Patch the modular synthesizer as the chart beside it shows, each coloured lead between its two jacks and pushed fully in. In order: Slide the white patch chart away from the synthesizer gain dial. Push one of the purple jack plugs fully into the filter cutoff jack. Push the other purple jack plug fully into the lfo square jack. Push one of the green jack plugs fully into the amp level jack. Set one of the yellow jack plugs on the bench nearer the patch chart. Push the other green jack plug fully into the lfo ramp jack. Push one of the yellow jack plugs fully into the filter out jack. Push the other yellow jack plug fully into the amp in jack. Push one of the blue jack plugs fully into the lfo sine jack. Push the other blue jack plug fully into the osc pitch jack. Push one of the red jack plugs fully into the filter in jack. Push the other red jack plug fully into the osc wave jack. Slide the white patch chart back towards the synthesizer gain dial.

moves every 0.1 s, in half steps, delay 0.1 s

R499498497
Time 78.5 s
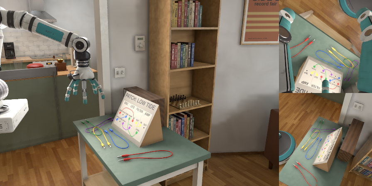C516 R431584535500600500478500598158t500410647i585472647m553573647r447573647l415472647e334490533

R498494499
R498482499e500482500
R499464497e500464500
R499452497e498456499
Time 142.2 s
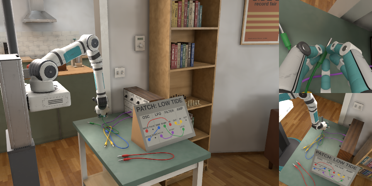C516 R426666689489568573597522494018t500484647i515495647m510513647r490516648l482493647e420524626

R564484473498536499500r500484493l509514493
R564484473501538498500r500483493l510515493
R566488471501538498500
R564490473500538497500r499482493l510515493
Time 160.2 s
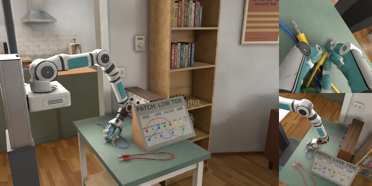C516 R446682612456570443438522575017t500484647i515495647m510513647r493515647l488490646e439547617

hold
Rr493491498l493512501
Rl492513501
R500502497499498502500r492490497
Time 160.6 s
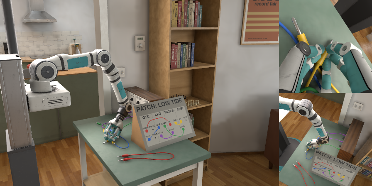C516 R446682612456570443438522575017t500484647i515495647m510513647r492515647l487490646e439547617

R498498499499494502500l492514501
R499494502499490502500l492515501
R502490504500486500500r494489497l493516500
R504486508500480500500l494517499
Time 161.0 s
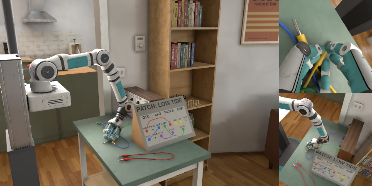C516 R446681612459569441434522572018t500484647i515495647m510513647r488515647l483491648e438547618

R505480511500474500500r497488496l497517498
R506476512498470499500r499487495l501516496
R509476514500466497500l505514495
R511478518501464498500r500486495l509514494
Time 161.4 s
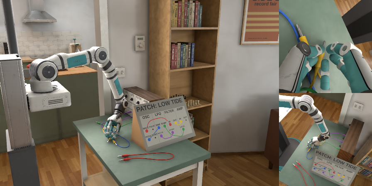C516 R448677614473569433421523557019t500484647i515495647m510513647r488515648l473497650e433543622

R512480521501462498500r500494498l509505496
R513482522500462497500r499503502l509495498
R513484522500464497500r498507503l508492499
R515484523501464498500r498507504l507492499
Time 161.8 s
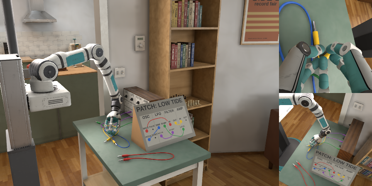C516 R451673619493570429409524532012t500484647i515495647m510513647r491505643l478503648e427539627

R515486523502464497500r499506503
R514488525501464496500l503498499
R516488526500464497500r501502500l502498499
R518488526501464498500
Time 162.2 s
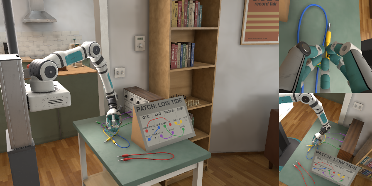C516 R456670626516570430404526503016t500484647i515495647m510513647r490512647l484497647e420535631

R518488526501462498500
R517488527501462498500
R516490529501464498500
R517488527500464497500
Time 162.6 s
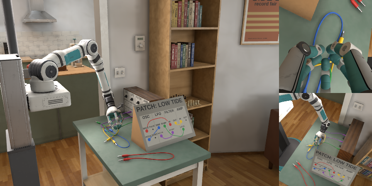C516 R460668632533570437406527480016t500484647i515495647m510513647r491513646l485496646e416533633

R517490527500464497500
R519490529501464498500
R519488529501462498500
R518488530501462498500
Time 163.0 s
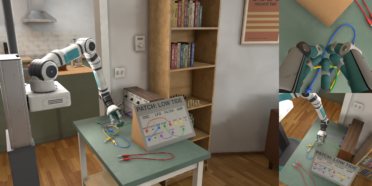C516 R465666639550570449415528455016t500484647i515495647m510513647r491513646l485496646e413530634

R518490530501464498500
R518490530500464500500
R518490530500464500500
R518490530500464500500
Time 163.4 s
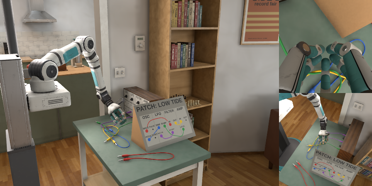C516 R469664648564569466433528431016t500484647i515495647m510513647r491513646l485496646e411526633

R518490530500462500500
R518488530502462501500
R519488531502464501500
R518490530500464500500
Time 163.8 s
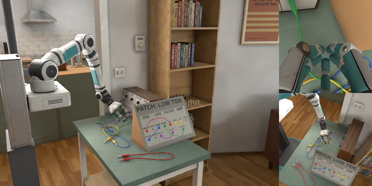C516 R473662655570570483452528417016t500484647i515495647m510513647r491513646l485496646e411524632

R518490530500464500500
R516488532499464502500
R516488532499464502500
R518488533499462502500
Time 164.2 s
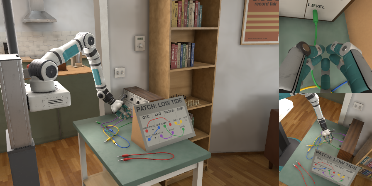C516 R477660663571570502476526406016t500484647i515495647m510513647r491513646l485496646e413522630

R519488531499462502500
R518488530499464502500
R518488530499464502500
R518488530499464502500
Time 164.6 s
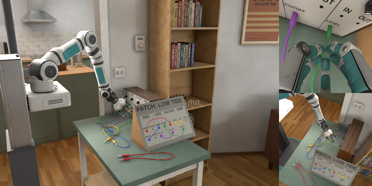C516 R481658671567571520503524403016t500484647i515495647m510513647r491513646l485496646e416519627

R518488530499464502500
R516488526499468502500
R512488521497474500500
R511490515498480499500
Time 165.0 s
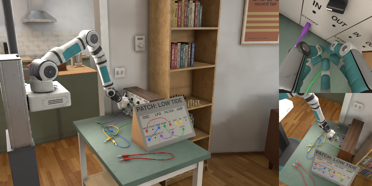C516 R484656678560572534526523406016t500484647i515495647m510513647r491513646l485496646e420518623

R507492510500484500500
R504494505500490500500
hold
hold
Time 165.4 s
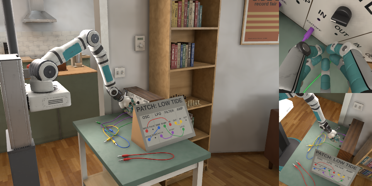C516 R486655681557572539536521409016t500484647i515495647m510513647r491513646l485496646e422518621

R500498497502502501500
R493496492502510501500t500496500i503499500m502503500r498503500l497498500
R485492487504520501500t500493500i507498500m504506500r496506500l493497500
R480492480507528500500t500490500i510497500m506508500r494508500l490496500
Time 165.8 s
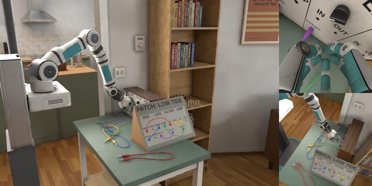C516 R484654679559572536529523407021t500481647i517494647m511515647r489515646l482494646e421517622

R477494473506532499500t500492500m505507500r495507500
R480496470504536501500
R480500470504536501500
R481500469503536500500
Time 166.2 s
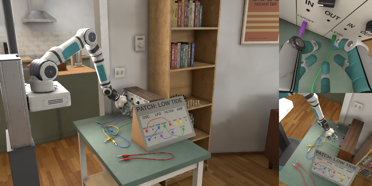C516 R481654674566571525507527404037t500473647i525492647m515521647r485521646l475492646e417516624

R482502467503536500500
R482502467503538500500
R482502467503538500500
R484504468503536500500
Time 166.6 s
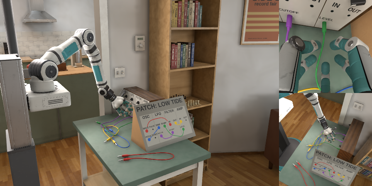C516 R477654667570571508481530406038t500473647i526492647m516522647r484522646l474492646e413516627

R484504468502536501500
R484504468502536501500
R484502468502536501500
R484504471500536500500
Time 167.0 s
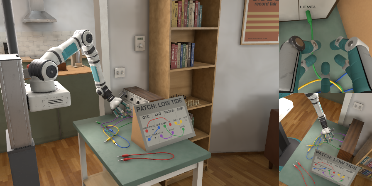C516 R473656660569571490456531416038t500473647i526492647m516522647r484522646l474492646e410518629

R484504471500538500500
R485504469502538501500
R486502472502536501500
R486504472500536500500
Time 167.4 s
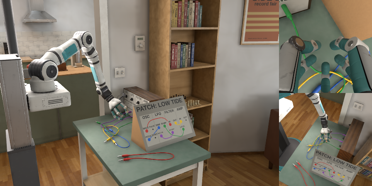C516 R470657653562572470432531434038t500473647i526492647m516522647r484522646l474492646e410521631

R486504472500536500500
R486504472502536501500
R486502472500536503500
R486504475500536503500
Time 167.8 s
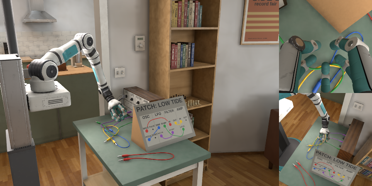C516 R467658647553573456418531452038t500473647i526492647m516522647r484522646l474492646e410523632

R486504475500536503500
R487504478499536502500
R487504478499536502500
R487504478500538503500
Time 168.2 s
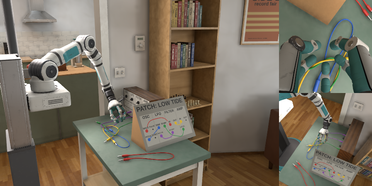C516 R463660642538573443408530476038t500473647i526492647m516522647r484522646l474492646e413526632

R489502477499538504500
R489502477499536504500
R488504479500536503500
R488504479498536503500
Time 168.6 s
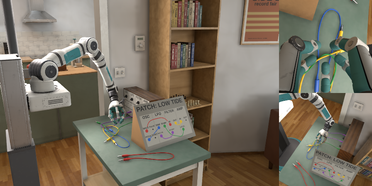C516 R460661638519574435404527503038t500473647i526492647m516522647r484522646l474492646e417529631

R490504480498536503500
R490504480499536504500
R490504480499536504500
R490502480499536504500
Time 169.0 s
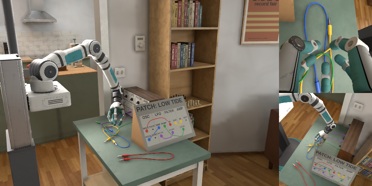C516 R457662634499573432408525529038t500473647i526492647m516522647r484522646l474492646e422533629

R489504482498536503500
R489504482498536503500
R489504482498536506500
R492502484498532506500
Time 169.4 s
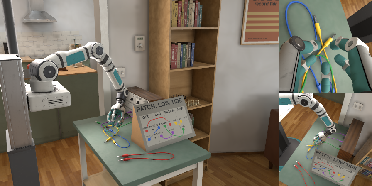C516 R454663630478572434418523552038t500473647i526492647m516522647r484522646l474492646e427536625

R492504484498528503500
R492502487498522503500
R494500491499516502500
hold
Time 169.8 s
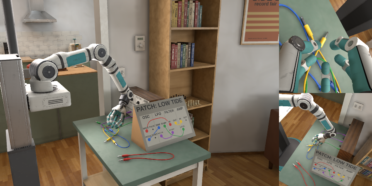C516 R452664628463570439430522568038t500473647i526492647m516522647r484522646l474492646e432539622

hold
hold
Rt500511500i493502500m496494500
hold
Rt500511499
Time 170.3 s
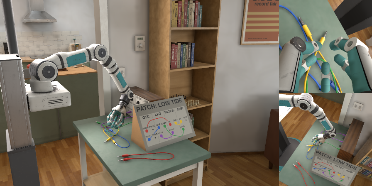C516 R452664628462570439430522568033t500478647i523492647m515520647r484522646l474492646e433539622

Rt500505500i494502500m496495500
hold
hold
hold
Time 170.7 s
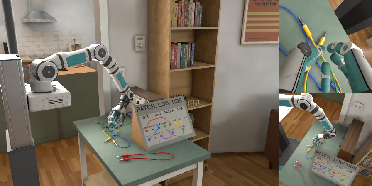C516 R452664628463570439430522568023t500485647i516495647m510514647r484522646l474492646e433539622

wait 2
R488510479502502501500
R475522459
R467532446
R466538445500500500500
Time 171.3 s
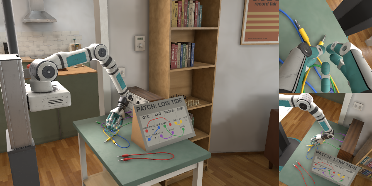C516 R448668621461570440431522569023t500485647i516495647m510513647r484522646l474492646e434538620

R470540453
R478538466500502500500
R485532477
R491526486500500500500
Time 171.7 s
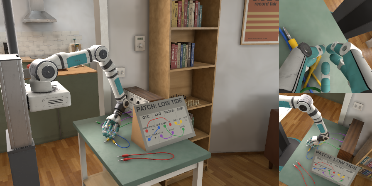C516 R443676613461569440431522569023t500485647i516495647m510513647r484522646l474492646e435541620

R496520492
R498516496
hold
R498504496
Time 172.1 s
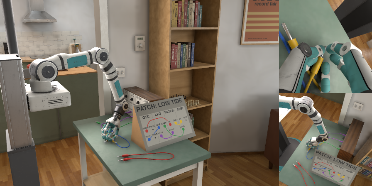C516 R443680613461570440431522569023t500485647i516495647m510513647r485522646l478491645e435544620

Rr499499501l497501502
hold
Rt500499500r499499501l497501502
R496504495r501497500l500502501
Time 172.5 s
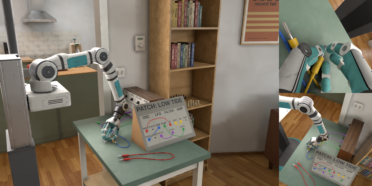C516 R443680613462570440431522569022t500485647i516495647m510513647r486521646l479491645e435544620

R496508495r502496500l502503501
R496510495r502496500
R495510494r502496501l501503502
R495510494r497501501l501504502
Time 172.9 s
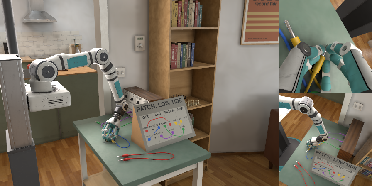C516 R443681613462570440431522569019t500485647i516495647m510513647r490517646l484491645e435545620

R495510494r500496501l500504502
Rr499496501
Rr498495501
Rr497495501l497505501
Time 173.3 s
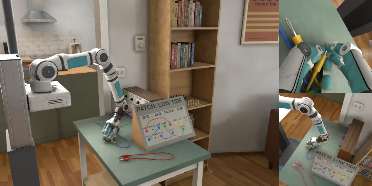C516 R443682613462570440431522569017t500484647i516495647m510513647r494515646l488490646e435546620

hold
Rr495495500l496506501
R491504486499498502500
R489504482499494502500r494495500l496507502
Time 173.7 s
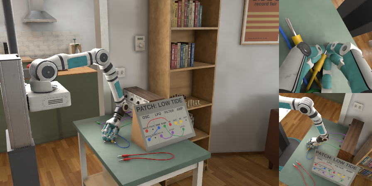C516 R443682613462570440431522569016t500484647i516495647m510513647r494514647l488490646e435546620

R485504479498492503500r493495500l495508502
R485502479498490503500l495509501
R485502477499490502500r493495499
R485502477499490502500r493494499l495510500
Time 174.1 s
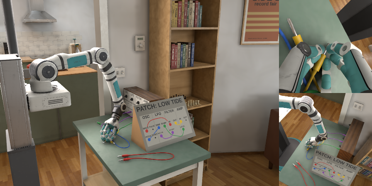C516 R441682610466570437427522564017t500484647i516495647m510513647r492514647l486490647e434544621

R485502477499488502500l496511500
R485500477499490502500l496512500
R487500478499492502500r495493499
R489502482499492502500l497513499
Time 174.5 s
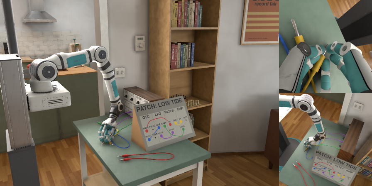C516 R439681606471570435422522559018t500484647i516495647m510513647r489515648l484491648e433542622

Rr497492498l498514499
Rr497491498l498514498
Rr497491497l499515498
Rr498490497
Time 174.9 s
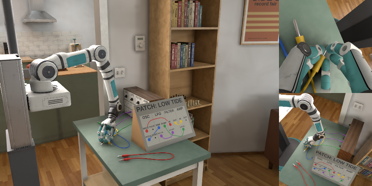C516 R439681605473570434421522556018t500484647i516495647m510513647r489516648l483492648e432541622

Rl499516497
Rr498489496
Rr499489496l500517497
R495502494r499488496l500517497
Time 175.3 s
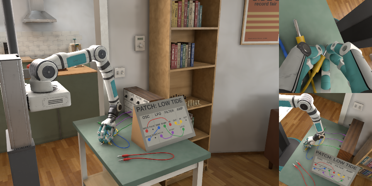C516 R439681605473570434421522556018t500484647i516495647m510513647r489516648l484492647e432541622

Rt500502500r496505500l494498500
hold
hold
Rr495505500l493498500
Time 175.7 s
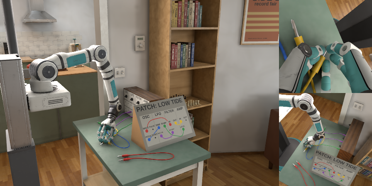C516 R438681605473570434420522556019t500486647i516495647m510513647r488518647l483491646e432541622

Rr493506501l491499501
Rr491508503l489499503
Rr490508504l485498505
Rr492506504l489499505
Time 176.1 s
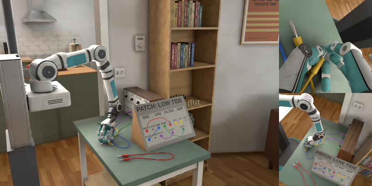C516 R438681605472570434420522556020t500486647i516495647m510513647r487519646l482492645e432541622

Rr493504503l490498504
Rr495503503
Rr496502503l495499503
Rr497501503l496499502
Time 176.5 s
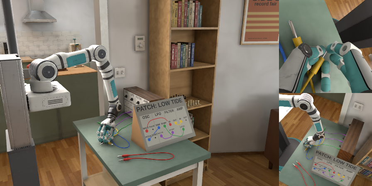C516 R438681605472570434420522556020t500486647i516495647m510513647r487519646l481491646e432541622

Rl496499502
Rr495502503l496500501
Rr493505504
Rr490507504l493500502
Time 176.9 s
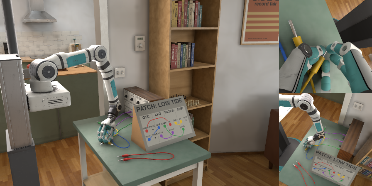C516 R438681605472570434420522556019t500486647i516495647m510513647r488518647l482491646e432541622

Rr488509504l488499504
Rr488508504l485499505
Rr488507504l485500505
Rr488507503l488499503
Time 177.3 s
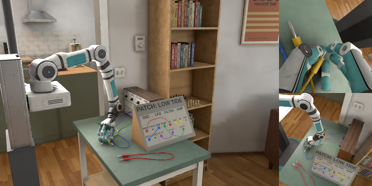C516 R438680605472570434420522556020t500486647i516495647m510513647r487519648l480491647e432541622

Rr489507503l495499501
Rl497500501
Rr490508503l498499501
Rr489509504
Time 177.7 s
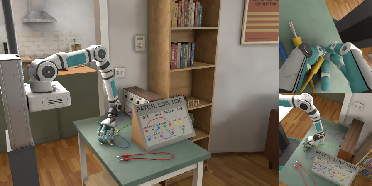C516 R438680605472570434420522556020t500486647i516495647m510513647r487519647l480491647e432541622

R500506497l497499501
Rr488509504
Rr487509504
hold
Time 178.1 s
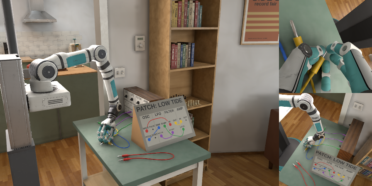C516 R438681605472570434420522556020t500486647i516495647m510513647r487519647l481491646e432541622

Rr486508504
R502502504500506500500
R506500509500512500500r485508504
R507500510500514500500l496500501
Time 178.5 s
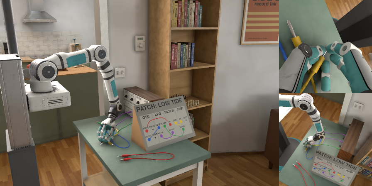C516 R438680606470570435423522559021t500486647i516495647m510513647r486520647l482490646e433541622

R507502510500510500500
R506504512500506500500
R506504512r488506504
hold
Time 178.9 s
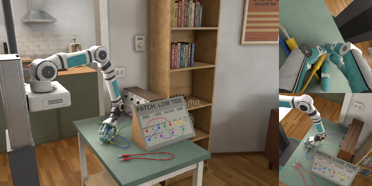C516 R439680608466569436426522563021t500486647i516495647m510513647r486520647l481490646e434542621

Rr489506503
Rr489507504
Rr488508504
R500504500t500498499r505493499l504506500
